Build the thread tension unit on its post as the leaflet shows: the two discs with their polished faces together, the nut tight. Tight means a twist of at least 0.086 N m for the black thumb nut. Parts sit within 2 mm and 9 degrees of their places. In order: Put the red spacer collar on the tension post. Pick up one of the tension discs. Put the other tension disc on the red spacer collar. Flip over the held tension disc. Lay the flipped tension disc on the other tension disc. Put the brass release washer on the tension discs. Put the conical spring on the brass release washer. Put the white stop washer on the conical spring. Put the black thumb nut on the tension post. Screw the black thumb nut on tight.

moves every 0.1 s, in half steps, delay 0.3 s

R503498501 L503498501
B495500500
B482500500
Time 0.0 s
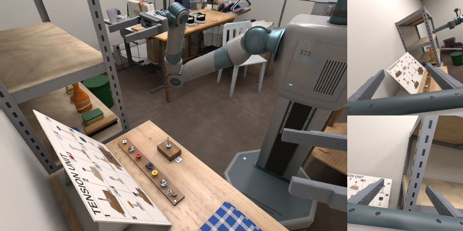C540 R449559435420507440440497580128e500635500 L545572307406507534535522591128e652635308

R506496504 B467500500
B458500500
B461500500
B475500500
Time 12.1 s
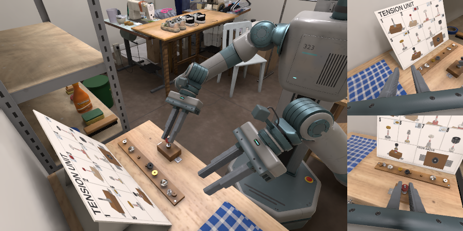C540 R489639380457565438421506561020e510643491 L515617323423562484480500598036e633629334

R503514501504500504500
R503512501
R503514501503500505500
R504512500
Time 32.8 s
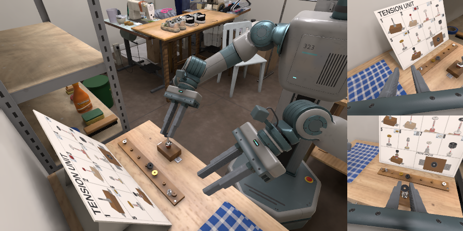C540 R489632380459564435421511560022e508641490 L515617323423562485480500598036e644609318

R503510501
R503512501
R503514501
R500514500
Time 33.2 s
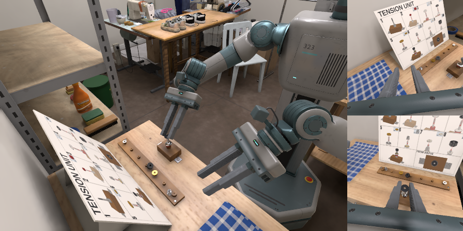C540 R489634380459564435421511560022e509642491 L515617323423562485480500598036e644609318

R501512502e512514501
R501512502e512514501
R503512501e509514500
R503512501
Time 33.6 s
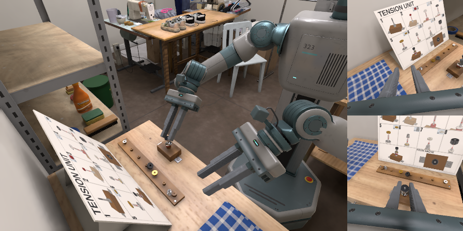C540 R489636380459564435421511560022e510643492 L515617323423562485480500598036e644609318

R503510501502502504500
R503512501506502508500
R504512498509500513500
R504512498510500515500
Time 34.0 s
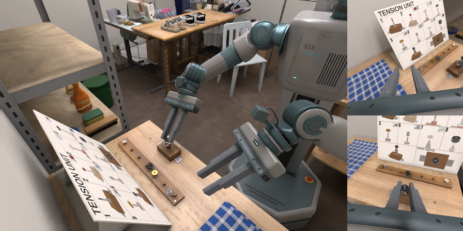C540 R489638380459564435421511560022e511645492 L515617323423562485480500598036e644609318

R504508498509500513500
hold
hold
hold
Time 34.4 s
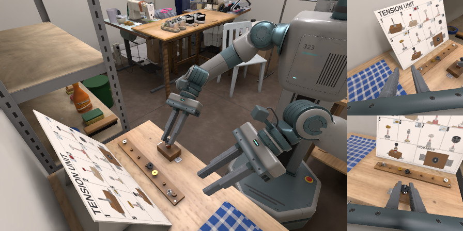C540 R489640380455564437421505561022e511645491 L515617323423562485480500598036e644609318

hold
R504498500500500500510
hold
hold
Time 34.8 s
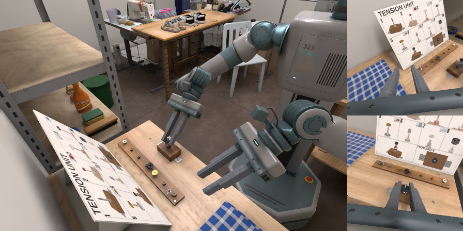C540 R489641380453564439421500561022e511645490 L515617323423562485480500598036e644609318

hold
hold
hold
R501494502
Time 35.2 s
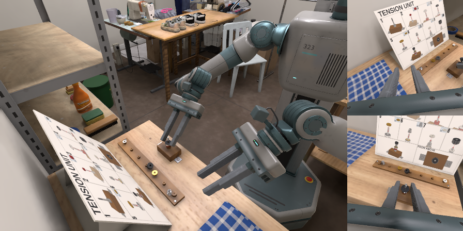C540 R490641380453564439421500561032e511645490 L515617323423562485480500598036e644609318

R503480501
R501458497500498500500
R497434486500488500500
R491422464503472501500
R479436432503446501500
R468460402504420500500
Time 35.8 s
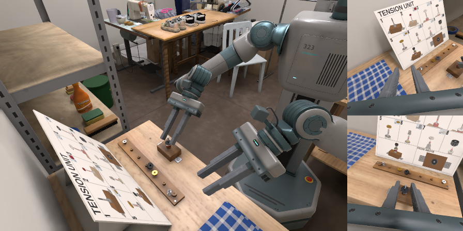C540 R489638380453564439421500561032e510644489 L515617323423562485480500598036e644609318

R463484386502404499500
R463498386499398498500e474454435
R469528403496414497500
R476562425495438498500
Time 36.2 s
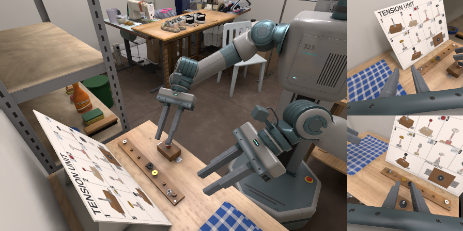C540 R486630369472566431407499537032e505636485 L515617323423562484480500598036e644609318

R486588451496464500500
R494596474498482501500
R500584491
R501564497
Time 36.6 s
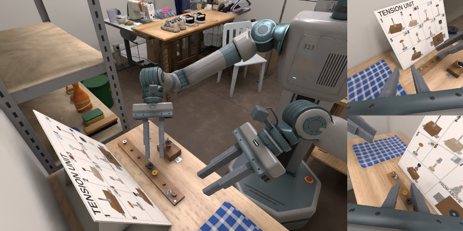C540 R480637354506566425400500492032e502632475 L515617322423562485480500598036e644609318

R503540501
R503522501
hold
hold
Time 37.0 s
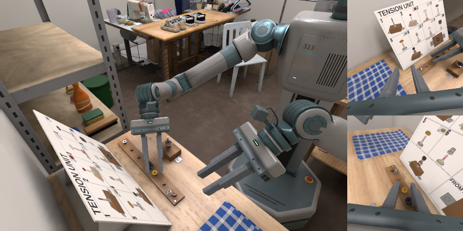C540 R480648353509566425401500488032e505636476 L515617323423562485480500598036e644609318

hold
hold
R502496499500500500479
hold
hold
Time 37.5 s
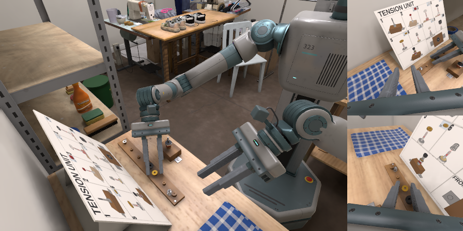C540 R480649353509566425401500489032e505637476 L515617323423562485480500598036e644609318

R503498501
hold
hold
R503496501500500500490
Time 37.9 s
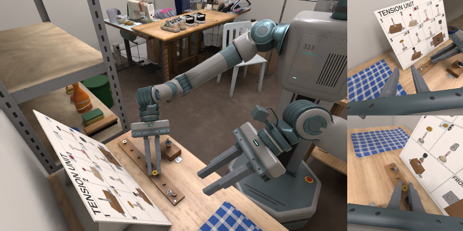C540 R480649353509566425401500489018e505637476 L515617323423562485480500598036e644609318

R503488501
R504478503
R505458506
R509440513
R515412526
R522392538500502500500e480464514
R524398553498522496500e486476534
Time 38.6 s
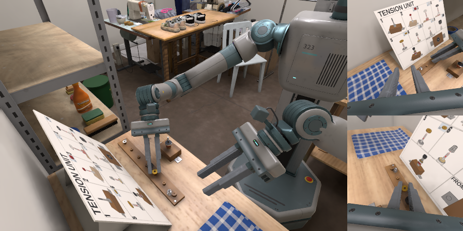C540 R480646353509566425401500489018e504635476 L515617323423562485480500598036e644609318

R525418563496548493500e497492551
R526448574496574488500e507512563
R528470582495588487500e514522555
R528484587495592485500e520530535
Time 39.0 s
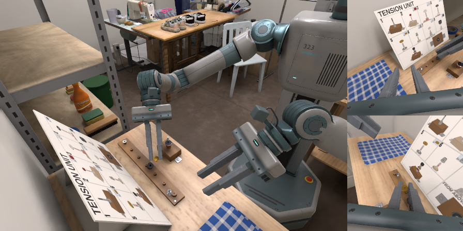C540 R483632359505566425400501494018e501630481 L515617323423562485480500598036e644609318

R526492583495590487500
R521502568496572488500
R515510548496550493500
R509512527
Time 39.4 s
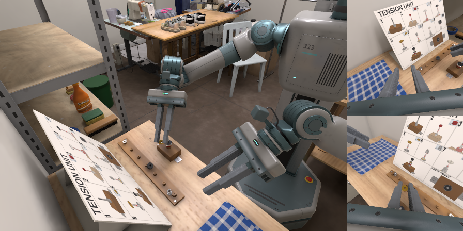C540 R486627369480565426405507531018e503633488 L515617323423562485480500598036e644609318

R505508513499512498500
hold
hold
hold
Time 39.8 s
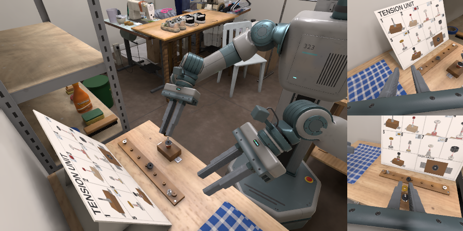C540 R489629378461565435421512560018e506637489 L515617323423562485480500598036e644609318

R504498500
R505502502
R506506504
R505508506
R505510506
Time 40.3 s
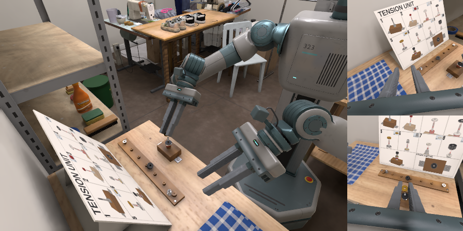C540 R489629379460565435421512560018e506637488 L515617323423562485480500598036e644609318

R505510506
R505510506
R504510504
R504510503
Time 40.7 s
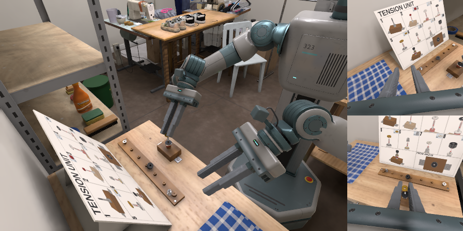C540 R489631380460565435421512560018e506638490 L515617323423562485480500598036e644609318

R504510503
R503510501
R503510501
R503510501
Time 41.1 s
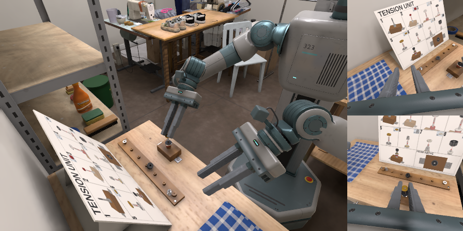C540 R489633380460565435421512560018e507639491 L515617323423562485480500598036e644609318

R503510501
R503512501
R501512502
R503512501
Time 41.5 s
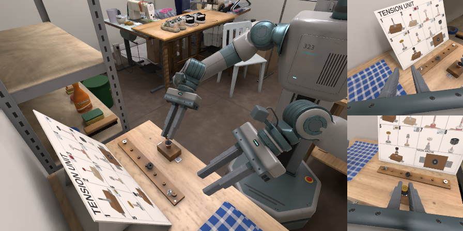C540 R489634380460565435421512560018e508640492 L515617323423562485480500598036e644609318

R503512501
R503510501
R503510501504500504500
R504508500506500508500
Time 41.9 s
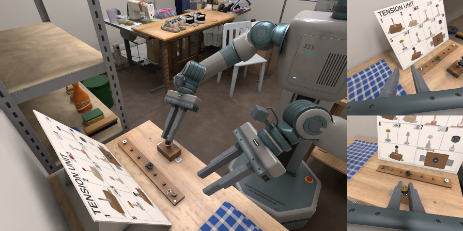C540 R489637380460565435421512560018e509641493 L515617323423562485480500598036e644609318

R504508500512500514500
R504506500513500518500
R504502500
R504500500
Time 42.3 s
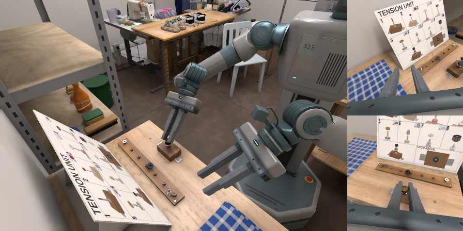C540 R489639380458565437421508561018e509642493 L515617323423562485480500598036e644609318

hold
R504498500501500502500
hold
hold
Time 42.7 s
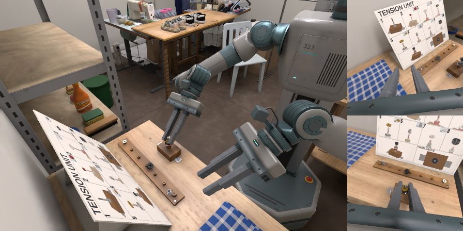C540 R489639380454566440421501561018e509641491 L515617323423562485480500598036e644609318

R504498500500500500510 L489502510499510498492
L471508522499520498500
L439516540499540494500
R501496502 L414526557498558492500
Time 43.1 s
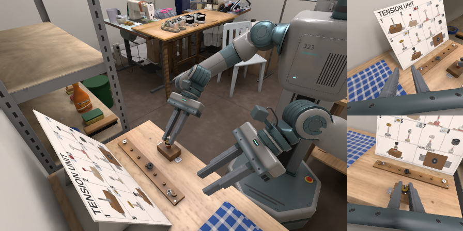C540 R490639380454565440421500561021e508641491 L515617323423562485480500598036e644609318

R501486502 L403532565499568489500e410448543
R501474502 L404534564499572489500e397444558
R495456503 L417544557500564491500e394454569
R474438506500504500500 L435570544500546496500
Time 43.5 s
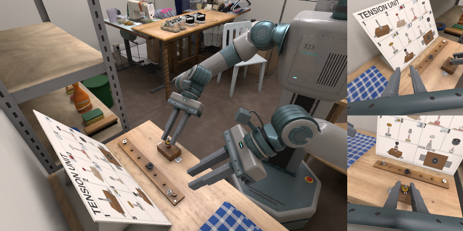C540 R490639380454566440421500561028e508641490 L504621330424565504506501600028e635605322

R442434514500508500500 L455594531
R403448522500514500500 L478600518
R373470528500518500500 L493586508498504501500
R354486535500522500500 L499566503
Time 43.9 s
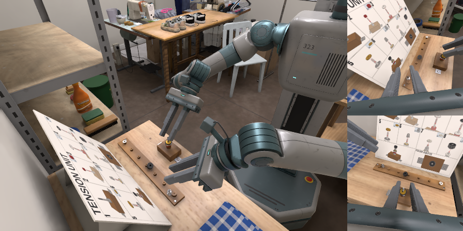C540 R488633381453565440421500562028e507639489 L493629337431568524533500595028e624600329

R345496540501524502500 L501546502
R344504541501524502500 L503528501
R357524536501522502500
R391560528499516503500
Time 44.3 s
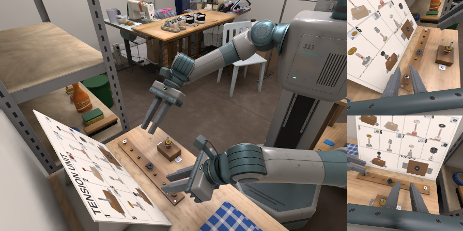C540 R469629385449566445427500569028e503633491 L491642338432568526535500594028e621606334

R431590519
R465598511
R487586505
R498566501
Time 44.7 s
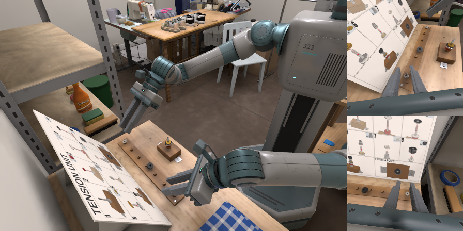C540 R448634390443566451435500576028e502630494 L490645338432568526535500594028e621608334

R503548501500502500500
hold
hold
R503502501
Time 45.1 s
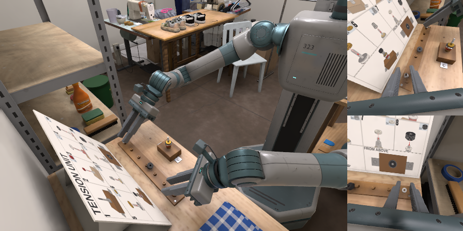C540 R445648391442565452436500577028e507637498 L491645338432568526535500594028e621608334

hold
hold
L503508501
L503518501
L503526501
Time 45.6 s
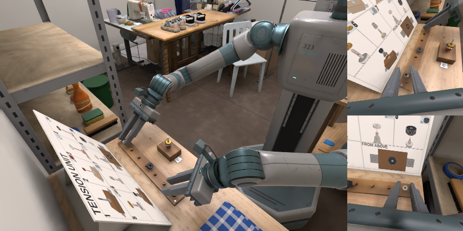C540 R445650391442566452436500577028e507637499 L491645338432568526535500594028e621608334

L503526501
L503520501
hold
hold
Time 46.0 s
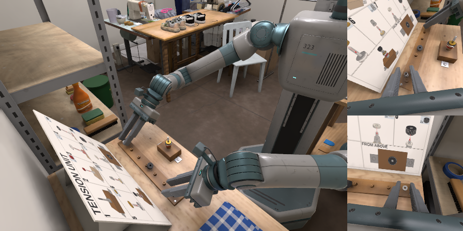C540 R445650391442566452436500577028e507637499 L490648338432568526535500594028e621610335

hold
hold
L504496503500500500480
hold
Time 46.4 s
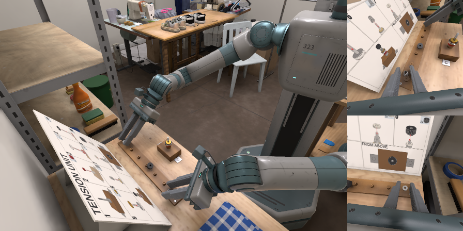C540 R445650391442566452436500577028e507637498 L490650338432568526535500594028e621610335

hold
hold
L504498500
L504498500501500502496
L504496500
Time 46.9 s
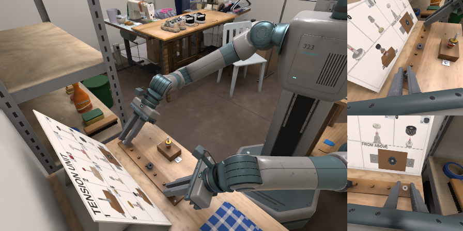C540 R445650391442566452436500577028e507637498 L490650338432569526535500594012e621610335

L503488501
L502476504500500500500
L502456513
L503436523
L502410539
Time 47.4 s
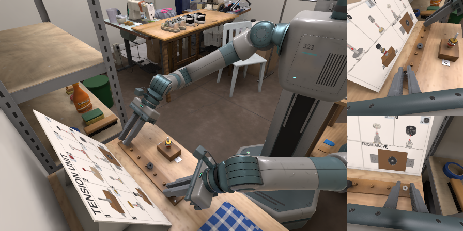C540 R445650391442566452436500577028e507637499 L490650338431568526535500594012e621611335

L500390558
L497390587500494500500
L494406613500488500500
L492438636500480500500e478482518
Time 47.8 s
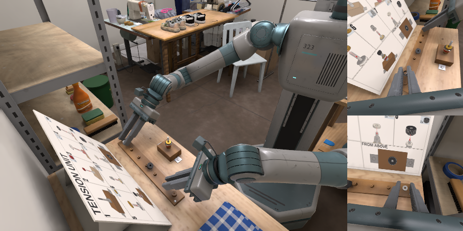C540 R445650391442566452436500577028e507637499 L490640342432568526535500594012e621605333

L492464649501476502500
L493484651501474502500
L493494642503476501500
L495502614503482501500
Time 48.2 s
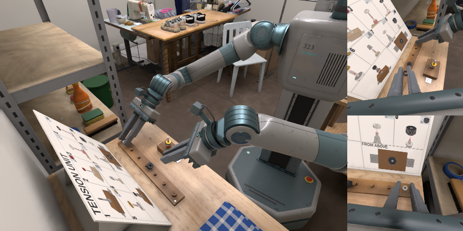C540 R445650391442566452436500577028e507637499 L489627355431569522530500595012e619600333

L498510580503486501500
L500510545500492500500
L502506521
hold
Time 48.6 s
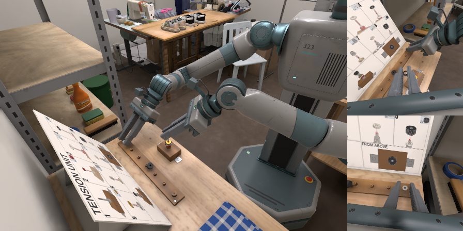C540 R445650391442566452436500577028e507637498 L488626379428568513517500598012e613601340

hold
hold
hold
L504502500
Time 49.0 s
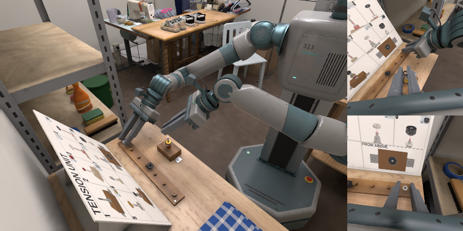C540 R445650391442566452436500577028e507637498 L487627383428568511515500599012e612602342

L508504498
L510508497
L510510497
L508510498
L508510498
L506510499
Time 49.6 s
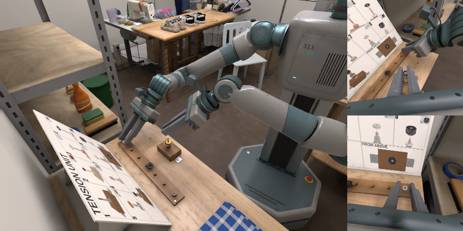C540 R445650391442566452436500577028e507637498 L488628383428568511515500599012e612602341

L504510500
L503510501
L503510501
L503510501
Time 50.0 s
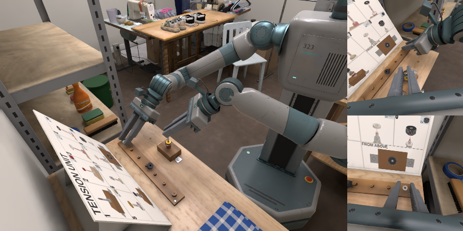C540 R445650391442566452436500577028e507637498 L489630382428568511515500599012e613604341

L503510501
L504510500
L504512500
L504512500
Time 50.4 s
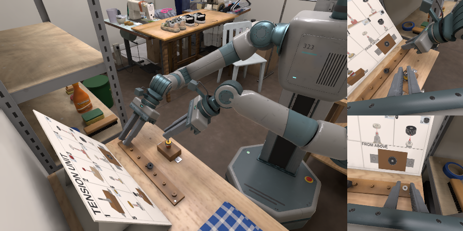C540 R445650391442566452436500577028e507637498 L489632382428568511515500599012e613605341

L503514501
L503514501
L503514501
L503512501
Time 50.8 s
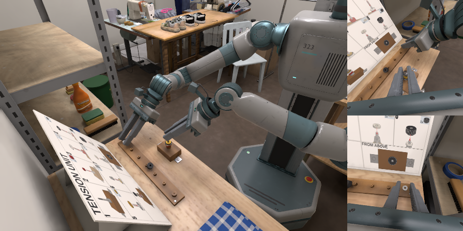C540 R445650391442566452436500577028e507637498 L489634382428568511515500599012e614607341

L503510501
L503506501
hold
hold
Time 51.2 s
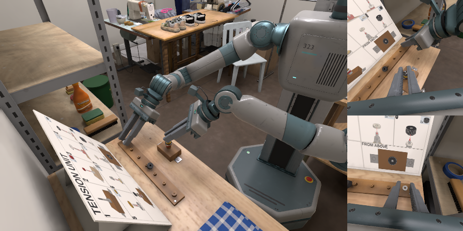C540 R445650391442566452436500577028e507637498 L489637382428568511515500599012e614608341

hold
R503498501500500500481 L503498501500500500512
hold
hold
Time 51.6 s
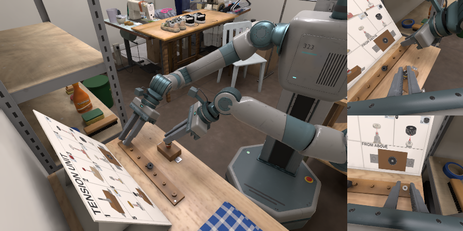C540 R445650391442566452436500577028e507637498 L489638382428568511515500599012e614608341

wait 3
L504494500
L509480500
R503496501 L521462496501498502500
R504488500 L547444487499490503500
R506476499 L580434476499480503500
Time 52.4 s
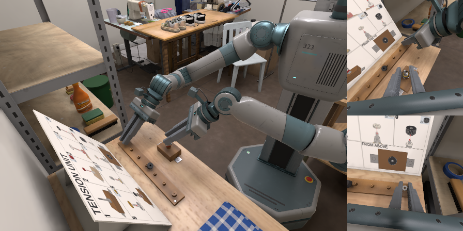C540 R445650391442566452436500577015e507637498 L489638382428568511515500599024e614608341

R514458497 L614440463499468503500
R524440495 L639450452500460504500
R540418491 L654462445500452504500
R560400486500498500500 L661468441500450504500
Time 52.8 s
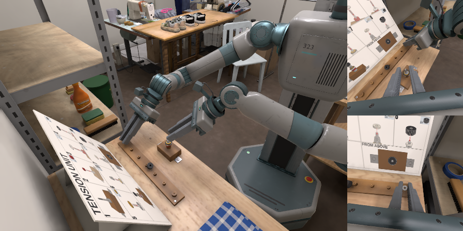C540 R445649391442566452436500577015e507637498 L494631381427568508511500599024e617606338

R589402477500492500500 L659472442500450504500
R615420471500484500500 L652476446500452504500
R638448467500478500500 L628480456500460504500
R649472463500474500500 L597484467499468503500
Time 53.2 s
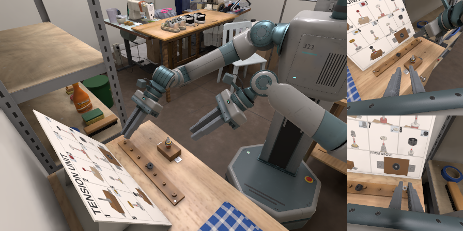C540 R451637389442566452436500577015e504633494 L518624372425566489486500599024e630608326

R651488462500474500500 L561490478
R641496465500474500500
R614506472502480499500
R580512482502486499500
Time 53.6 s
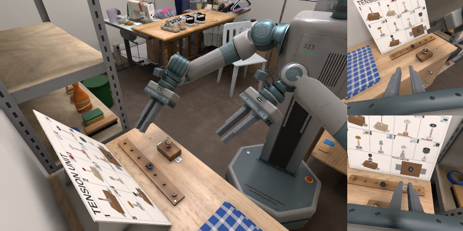C540 R471628384447565446428500570015e503633489 L536621365427564474466500594024e636609322

R546514490
R524508495
hold
hold
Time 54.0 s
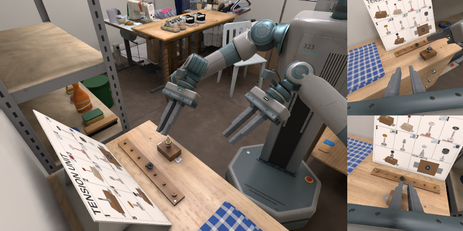C540 R487629379453566441422499562015e505636485 L539621364429564472463500593024e636609322

hold
hold
R503498501
R504500503
